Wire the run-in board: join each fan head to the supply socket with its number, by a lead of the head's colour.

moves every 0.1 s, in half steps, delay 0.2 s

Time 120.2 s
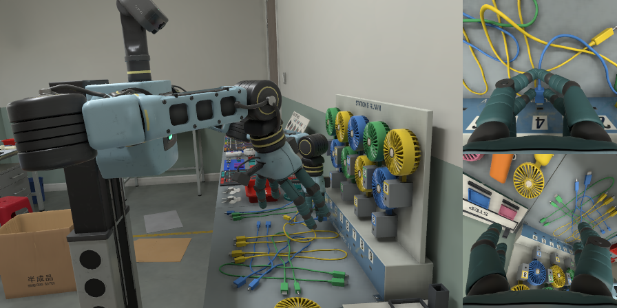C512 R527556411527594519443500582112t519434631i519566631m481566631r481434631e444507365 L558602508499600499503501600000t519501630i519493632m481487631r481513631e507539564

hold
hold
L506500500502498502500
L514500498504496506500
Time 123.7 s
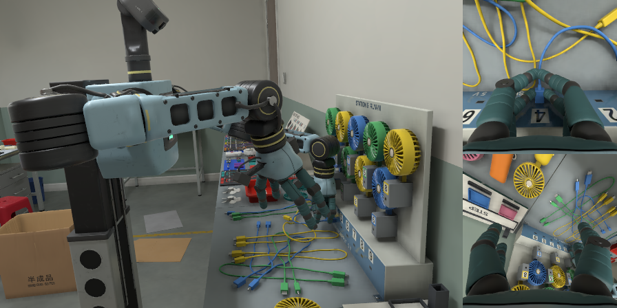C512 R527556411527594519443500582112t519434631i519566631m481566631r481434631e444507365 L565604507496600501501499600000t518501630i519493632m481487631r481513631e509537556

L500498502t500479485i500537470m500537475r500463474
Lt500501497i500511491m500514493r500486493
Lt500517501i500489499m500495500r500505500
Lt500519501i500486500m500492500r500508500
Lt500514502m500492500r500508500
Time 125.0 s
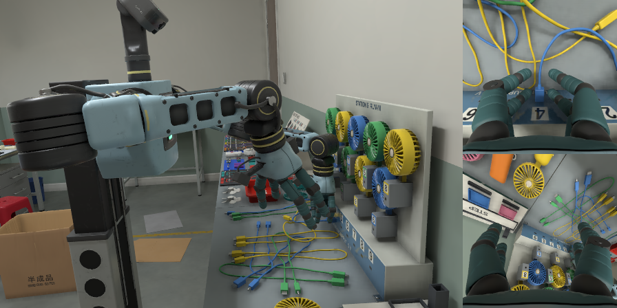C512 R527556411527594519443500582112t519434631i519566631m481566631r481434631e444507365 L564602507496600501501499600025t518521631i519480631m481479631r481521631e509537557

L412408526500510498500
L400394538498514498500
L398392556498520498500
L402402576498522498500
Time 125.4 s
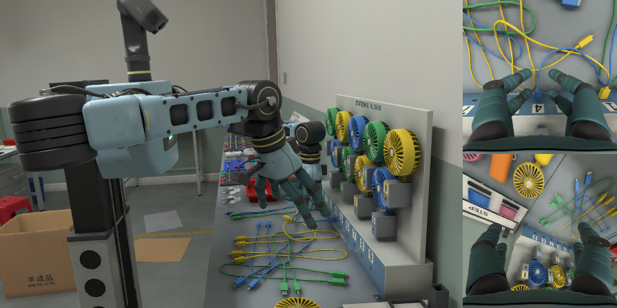C512 R527556412527594519443500582112t519434631i519566631m481566631r481434631e444507365 L554591509498600501504499600025t518521631i519480631m481479631r481521631e508535567

L412426604500526498500
L422452632500528500500
L433476654500530502500
L439490666500530502500
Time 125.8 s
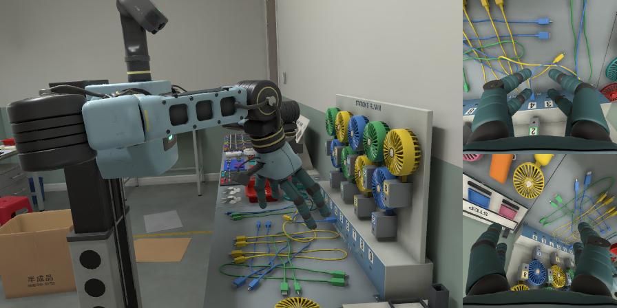C512 R527556411527594519443500582112t519434631i519566631m481566631r481434631e444507365 L540576521501600500516500599025t518521631i519480631m481479631r481521631e503532584

L441498672502532502500
L443498672502532502500
L445500666502530502500
L449498654502528502500
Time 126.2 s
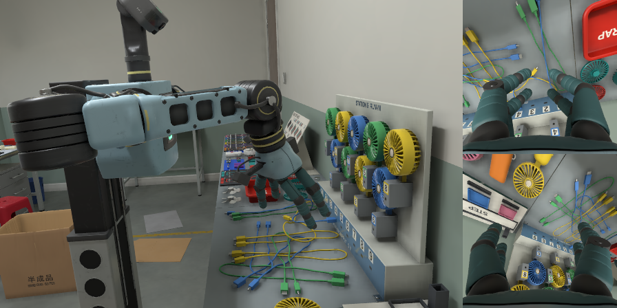C512 R527556412527594519443500582112t519434631i519566631m481566631r481434631e444507365 L531575546501600499532501595025t518521631i519480631m481479631r481521631e487527605

L458498626502524502500
L468498594502518502500
L480500556
hold
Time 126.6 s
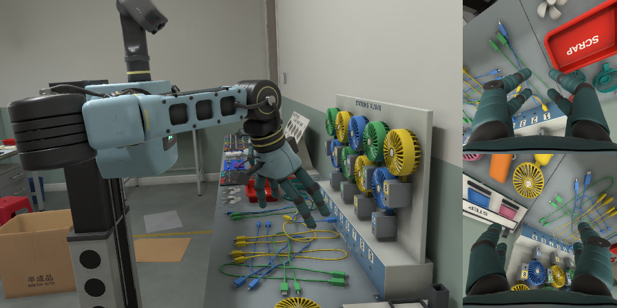C512 R527555412527594519443500582112t519434631i519566631m481566631r481434631e444507365 L523574568501600499545500589025t518521631i519480631m481479631r481521631e466519617

hold
L498498504
hold
hold
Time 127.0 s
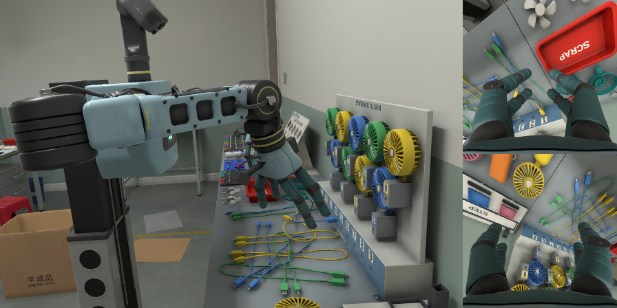C512 R527556412527594519443500582112t519434631i519566631m481566631r481434631e445507365 L522574573500600500548500588025t518521631i519480631m481479631r481521631e460516619

B500501500
L498500500 B500509500
B500521499
B500529499
B500526500
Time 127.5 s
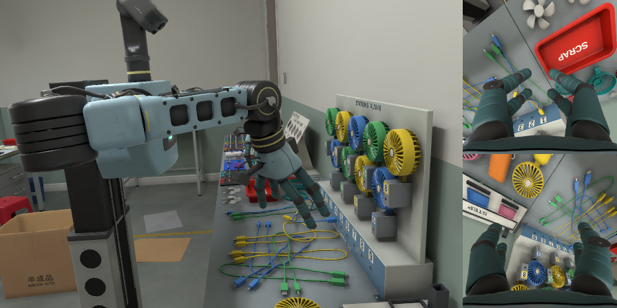C512 R527556413527594519443499582112t519434631i519566631m481566631r481434631e445507366 L522574575500600501548500588025t518521631i519480631m481479631r481521631e460516620

hold
B500503500
B500500499
B500501499
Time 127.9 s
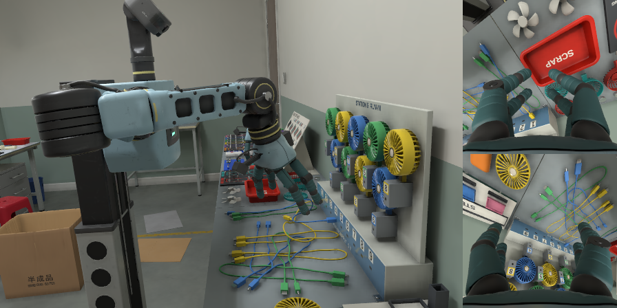C512 R527555425527594518443501582112t519434631i519566631m481566631r481434631e444507376 L521575587500600499548501588025t518521631i519480631m481479631r481521631e460516630

B500503500
B500504501
B500506500
B499506500
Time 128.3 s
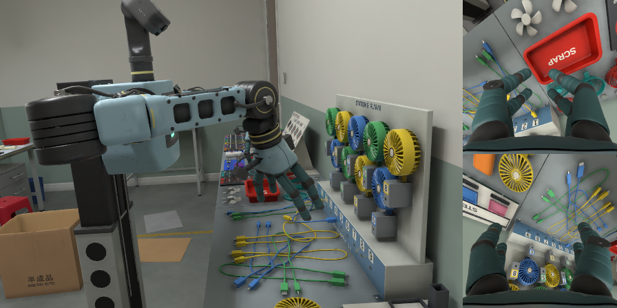C512 R527556422527594519444500583112t519434631i519566631m481566631r481434631e444507376 L522574584500600500548500588025t518521631i519480631m481479631r481521631e460516630

B499507500
B500508500
B500509499
B500509499
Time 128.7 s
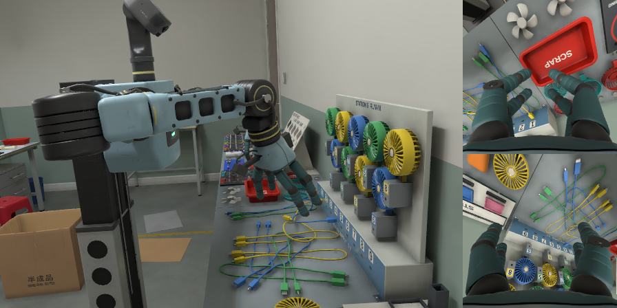C512 R527556426527594519444500583112t519434631i519566631m481566631r481434631e444507379 L521574587500600500548500588025t518521631i519480631m481479631r481521631e460516633

B500509500
B500510500
B500510500
B500511500
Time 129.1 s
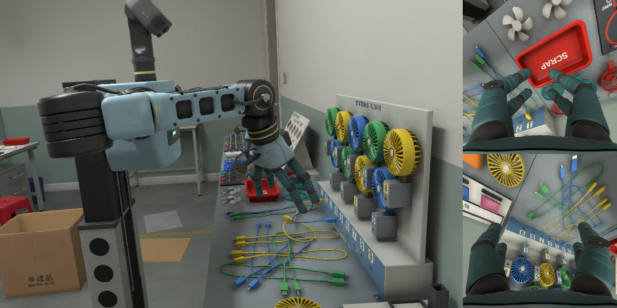C512 R527555430527594519444500583112t519434631i519566631m481566631r481434631e444507383 L522574591500600500548500588025t518521631i519480631m481479631r481521631e460516636

B500511500
B500511500
B500511500
B500511500
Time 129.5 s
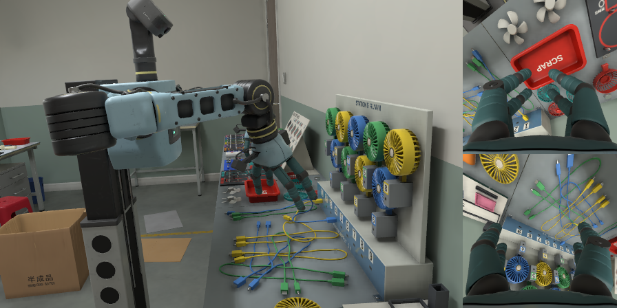C512 R527555434527594519444500583112t519434631i519566631m481566631r481434631e444507387 L522574596500600500548500588025t518521631i519480631m481479631r481521631e460516641

B500511499
B500511499
B500511500
B500511500
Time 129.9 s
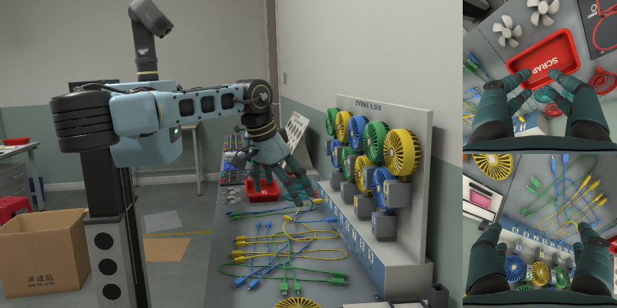C512 R527555438527594519444500583112t519434631i519566631m481566631r481434631e444507392 L522574600500600500548500588025t518521631i519480631m481479631r481521631e460516645

B500510500
B500509500
B500508500
B500508500
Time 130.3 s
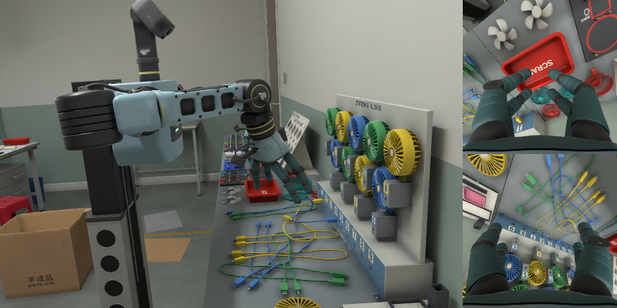C512 R527555443527594519444500583112t519434631i519566631m481566631r481434631e444507396 L522574605500600500548500588025t518521631i519480631m481479631r481521631e460516650

B500508500
B500507500
B500506500
B500505500
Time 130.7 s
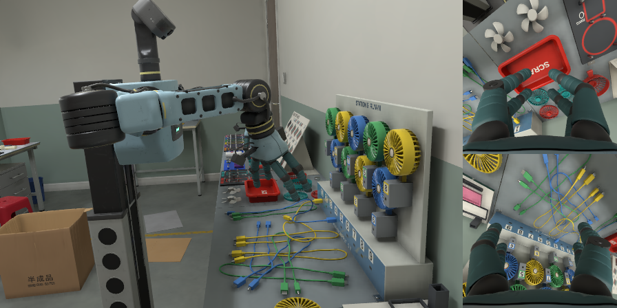C512 R527556446527594519444500583112t519434631i519566631m481566631r481434631e444507400 L522574608500600500548500588025t518521631i519480631m481479631r481521631e460516653

B500504500
B500503499
hold
hold
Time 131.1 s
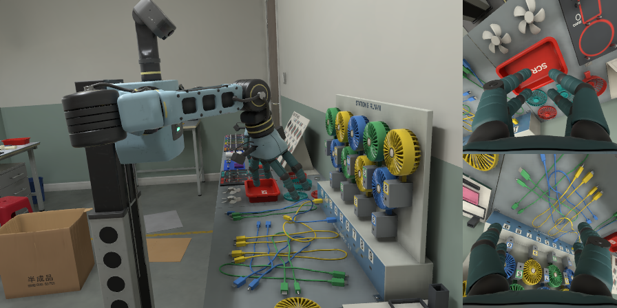C512 R527555448527594519444500583112t519434631i519566631m481566631r481434631e444507402 L522574610500600500548500588025t518521631i519480631m481479631r481521631e460516655

hold
hold
hold
hold
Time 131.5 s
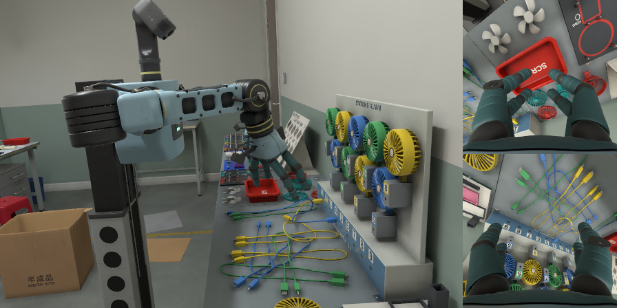C512 R526555448528594519444500583112t519434631i519566631m481566631r481434631e443507402 L522574610500600500548500587025t518521631i519480631m481479631r481521631e461516656

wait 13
R500504500500504500500t500512500i500488500m500488500r500512500
R504510498498508502500
R508522496496516504500t500511500i500489500m500489500r500511500
R514532494496522508500t500510499i500490499m500490499r500510499
R518542492496528510500t500511500i500490500m500490500r500510500
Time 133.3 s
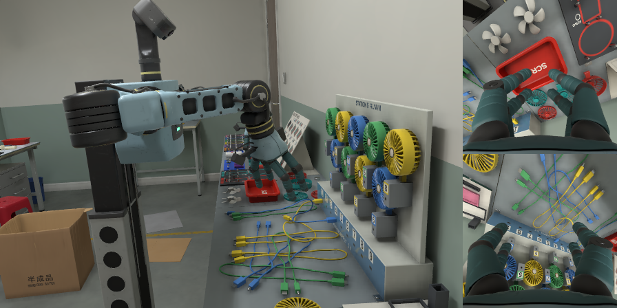C512 R527556448527595518446500584095t519445631i519556632m481556632r481444632e444507402 L522574610500600500548500587025t518521631i519480631m481479631r481521631e461516656

R520546492494530510500t500511500i500489500m500489500r500511500
R520548490494532510500t500512500i500489500m500489500r500511500
R520548490494534510500t500512500i500489500m500489500r500511500
R520548490496534510500t500512500i500489500m500489500r500511500
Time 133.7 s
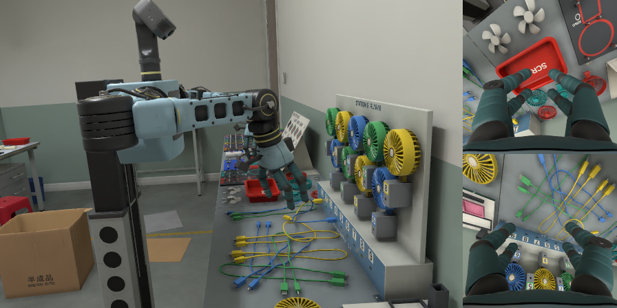C512 R530563447524596512458499591072t519457631i519545631m481545631r481455631e449509402 L522574610500600500548500587025t518521631i519480631m481479631r481521631e461516656

R522550490496534512500t500512500i500489500m500489500r500511500
R522548492496534512500t500512500i500488500m500488500r500512500
R522550492496534512500t500511500i500488500m500488500r500512500
R522550490498534512500t500506500i500488500m500488500r500512500
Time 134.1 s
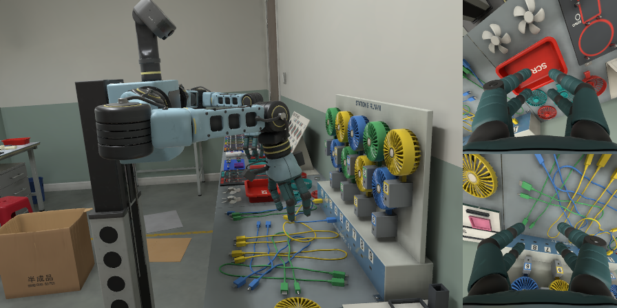C512 R533571445520598506476500597045t519472631i519533632m481533632r481467632e455513403 L522574610500600500548500587025t518521631i519480631m481479631r481521631e461516656

R522548490498534510500t500504500i500494500m500494500r500506500
R522548490498534510500i500498499m500498499r500502499
R520548490498532512500t500505499i500493498m500493498r500507498
R522550490500532512500t500501500i500498500m500498500r500502500
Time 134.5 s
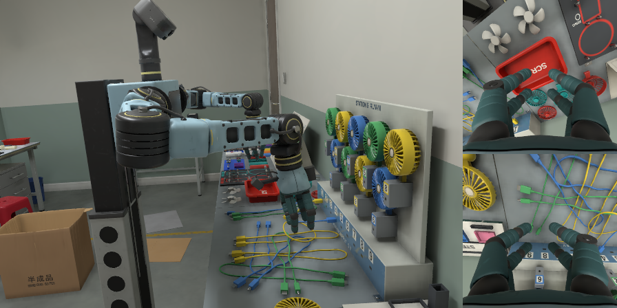C512 R537578443514599501494500600025t519480631i519521632m481521632r481479632e462517404 L522574610500600500548500587025t518521631i519480631m481479631r481521631e461516656

R522550490500534512500t500499500
R522550490502534512500t500498500
R522548488502534510500
R524550488502530510500
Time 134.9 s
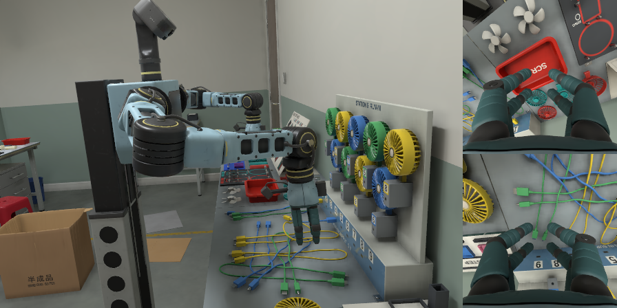C512 R541586441507600499512500599021t519482631i519519631m481519631r481481631e468521407 L522574610500600500548500587025t518521631i519480631m481479631r481521631e461516656

R526554488502526508500
R530558488500520506500
R534558488500514504500
R530550488
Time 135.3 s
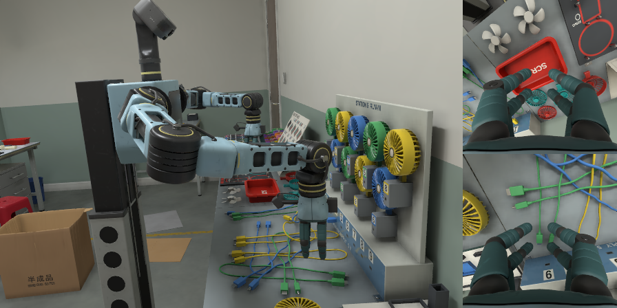C512 R545595440501600500527500596022t519481631i519520631m481520631r481480631e474526410 L522574610500600500548500587025t518521631i519480631m481479631r481521631e461516656

R524540490
R516524494
R508514496
hold
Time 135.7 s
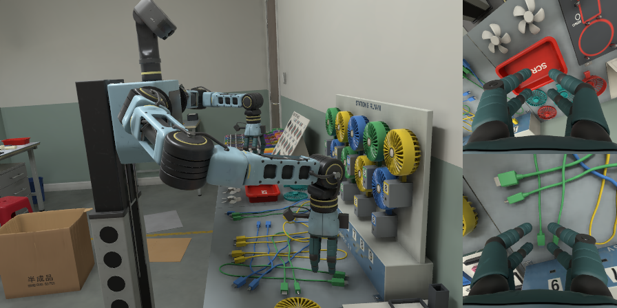C512 R549603438499600500532500595022t519481631i519520631m481520631r481480631e479530413 L522574610500600500548500587025t518521631i519480631m481479631r481521631e461516656

R500502500
hold
hold
R498514500500496500500e508498504
R498528500500492502500
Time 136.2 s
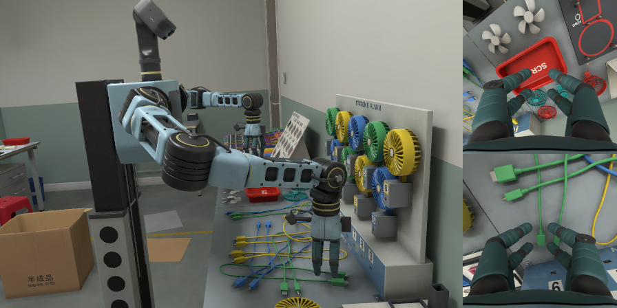C512 R550604438500600500532500595022t519481631i519520631m481520631r481480631e480531414 L522574610500600500548500587025t518521631i519480631m481479631r481521631e460516656

R498540500
R498542500t500505500i500494500m500494500r500506500
R496534500
R498522500500498500500i500494500m500494500r500506500
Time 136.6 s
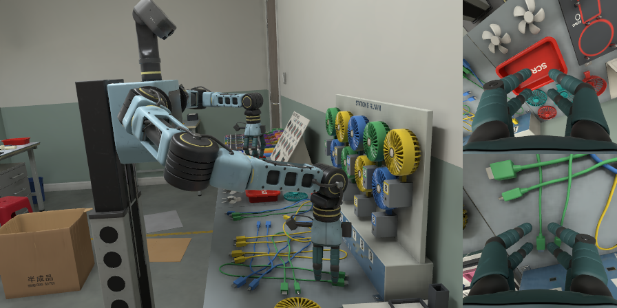C512 R550608438499600500529500596022t519481631i519519631m481519631r481481631e481531415 L522574610500600500548500587025t518521631i519480631m481479631r481521631e461516656

R498510500t500505500i500494500m500494500r500506500
Rt500505500i500494499m500499499r500501499
R498504502t500505500i500494499
Rt500505500i500494500m500500499
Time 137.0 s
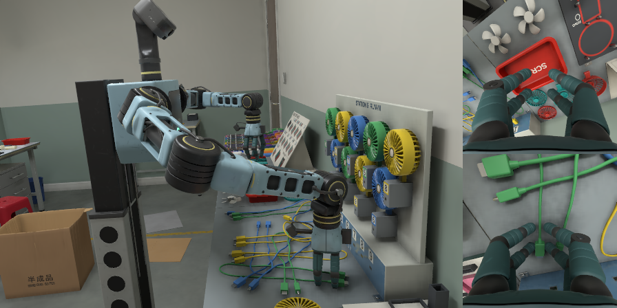C512 R550611438499600500528500596009t519487631i519512631m481515632r481485632e481533416 L522574610500600500548500587025t518521631i519480631m481479631r481521631e460516656

Rt500505500
Rt500505500i500496500r500501500
Rt500506500i500494500r500501500
Rt500506499
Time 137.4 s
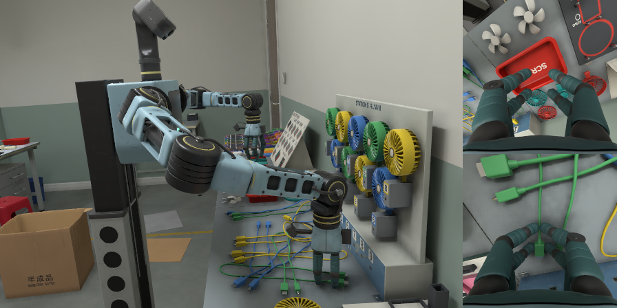C512 R550611438499600500528501596000t519492632i519507631m481515631r481484631e481533416 L522574610500600500548500587025t518521631i519480631m481479631r481521631e461516656

Ri500493499
Rt500516492i500478488m500480492r500520492
Rt500528482i500462471m500463477r500538477
Rt500536471i500454453m500454461r500547461
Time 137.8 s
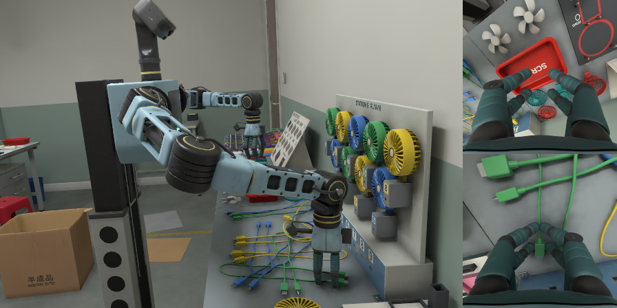C512 R550611438499600500528501596000t519492633i519507633m481515631r481484631e482533416 L522574610500600500548500587025t518521631i519480631m481479631r481521631e461516656

Rt500536472i500454454
Ri500455455r500545462
R498498500t500534474i500456456m500455462
R498490500
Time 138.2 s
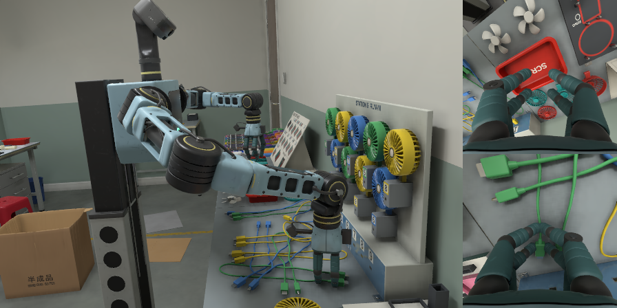C512 R550611438499600500528501596000t519495631i519504631m481513631r481487631e482533416 L522574610500600500548500587025t518521631i519480631m481479631r481521631e461516656

R498472500
R498446500
R496418510500498498500
R494392526502492498500
R492376548500488500500
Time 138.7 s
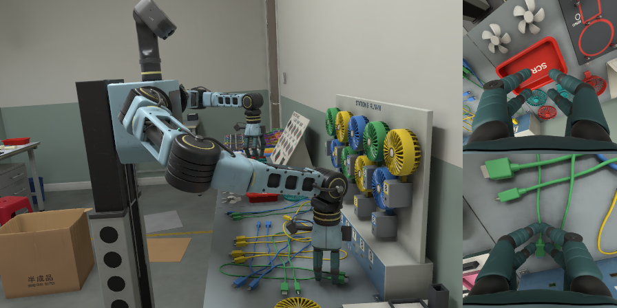C512 R550608438499600500528501596000t519495631i519504631m481513631r481487631e481532415 L522574610500600500548500587025t518521631i519480631m481479631r481521631e461516656

R491366572500482500500
R491384596500480500500
R491408616500480500500t500533475
R493450638500482500500e556502539
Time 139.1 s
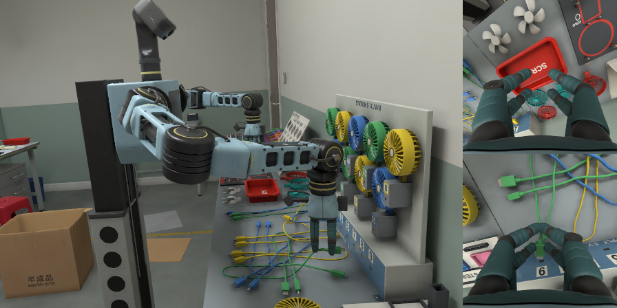C512 R550591444500600500523500597000t519496631i519504631m481513631r481487631e480527413 L522574610500600500548500587025t518521631i519480631m481479631r481521631e461516656

R497484654500486500500e569512555
R498512666502488502500
R500528670502490502500
R500534672502490500500t500530478i500459462m500458467r500542467
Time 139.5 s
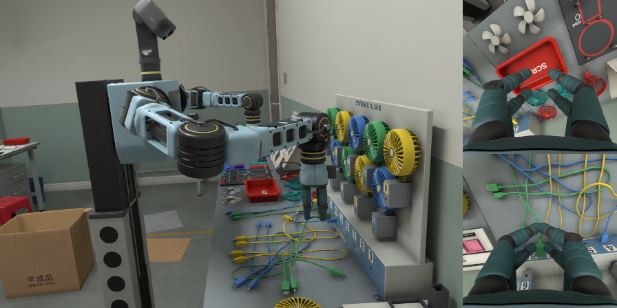C512 R549580463500600500513500599000t519496631i519504631m481513631r481487631e487526418 L522574610500600500548500587025t518521631i519480631m481479631r481521631e461516656

R498536674502490500500t500524483i500465471m500464476r500536476
R498536674502490500500t500521487i500469477m500468481r500531481
R498536674502490500500t500531476i500458458m500456464r500544464
R498536672502490500500t500532475i500456456m500455462r500545462e553518635
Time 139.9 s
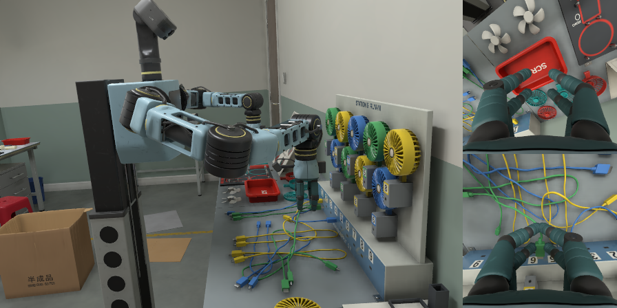C512 R549585490499600500508500600000t519495631i519504631m481513631r481487631e499531432 L522574610500600500548500587025t518521631i519480631m481479631r481521631e461516656

R500536670500490500500
R507538652502490500500t500533475
R517540628502492498500
R531544590502494498500
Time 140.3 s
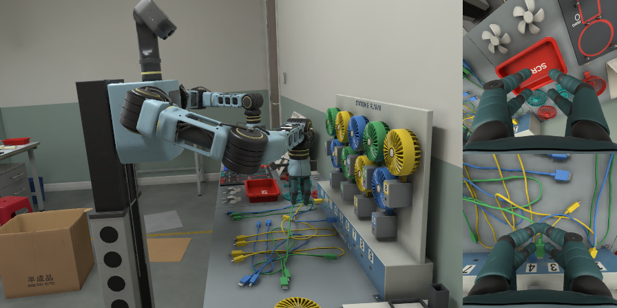C512 R549591517498600500503500600000t519496630i519504631m481513631r481487631e508535453 L522575610500600500548500587025t518521631i519480631m481479631r481521631e461516656

R545546554
R546540524
R540532506
R528522498
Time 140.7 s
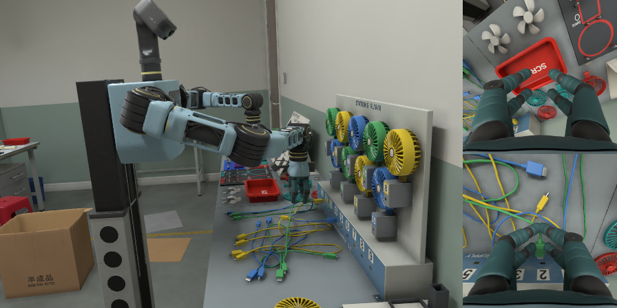C512 R553598534498600500499500600000t519496630i519504631m481513631r481487631e510536472 L522575610500600500548500587025t518521631i519480631m481479631r481521631e461516656

R516512496
R508506496
hold
hold
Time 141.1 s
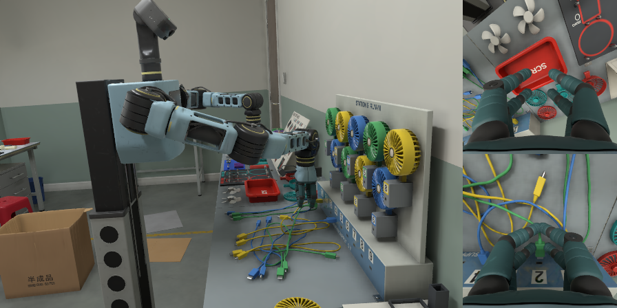C512 R558602535498600500499500600000t519496630i519504631m481513631r481487631e509536478 L522575610500600500548500587025t518521631i519480631m481479631r481521631e461516656

hold
hold
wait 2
R498498496
hold
